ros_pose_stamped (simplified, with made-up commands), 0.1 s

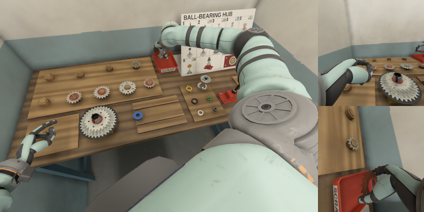R 588 -448 93, -1 -38 -93, 99 11 -6, 77, tips 13 9 106, 19 97 100, 3 100 105. L 389 110 137, 16 -69 -71, -98 -5 -18, 0, tips 28 -65 80, 24 -92 102, 4 -34 54. Base. Camera 94 -43 577, 41 -34 -84, -58 -81 5
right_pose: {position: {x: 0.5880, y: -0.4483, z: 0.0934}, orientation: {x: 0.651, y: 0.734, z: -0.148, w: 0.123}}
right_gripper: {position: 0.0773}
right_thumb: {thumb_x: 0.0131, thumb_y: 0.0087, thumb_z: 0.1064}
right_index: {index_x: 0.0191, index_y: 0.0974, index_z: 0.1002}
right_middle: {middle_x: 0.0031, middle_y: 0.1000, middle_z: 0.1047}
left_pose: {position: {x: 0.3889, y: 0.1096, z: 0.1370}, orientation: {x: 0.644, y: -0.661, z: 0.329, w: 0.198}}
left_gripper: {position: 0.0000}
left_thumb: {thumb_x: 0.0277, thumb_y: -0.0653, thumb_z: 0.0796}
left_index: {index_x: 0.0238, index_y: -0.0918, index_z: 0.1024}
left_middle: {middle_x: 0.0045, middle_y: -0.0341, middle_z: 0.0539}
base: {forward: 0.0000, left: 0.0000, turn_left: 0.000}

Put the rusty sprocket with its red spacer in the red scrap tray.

right_pose: {position: {x: 0.5945, y: -0.4648, z: 0.0927}, orientation: {x: 0.655, y: 0.730, z: -0.149, w: 0.126}}
right_gripper: {position: 0.0628}
right_thumb: {thumb_x: 0.0132, thumb_y: 0.0159, thumb_z: 0.1059}
right_index: {index_x: 0.0180, index_y: 0.0947, index_z: 0.1013}
right_middle: {middle_x: 0.0033, middle_y: 0.0963, middle_z: 0.1059}
left_pose: {position: {x: 0.3887, y: 0.1098, z: 0.1371}, orientation: {x: 0.644, y: -0.661, z: 0.329, w: 0.198}}
left_thumb: {thumb_x: 0.0275, thumb_y: -0.0656, thumb_z: 0.0798}
left_index: {index_x: 0.0242, index_y: -0.0913, index_z: 0.1025}
left_middle: {middle_x: 0.0044, middle_y: -0.0341, middle_z: 0.0538}
base: {forward: -0.0001, left: 0.0000, turn_left: 0.000}
